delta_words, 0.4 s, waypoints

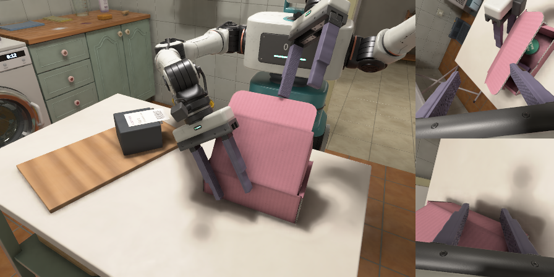R 59 415 454, 42 81 -40, -81 54 25, 60. L 184 213 534, -29 74 -60, -26 55 80, 95. Base. Camera 469, 1 53 85, 100 -2 0

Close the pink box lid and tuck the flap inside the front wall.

R right 0 L right 5 down 18 away 10 tipnear 3 tipleft 1 B500500500
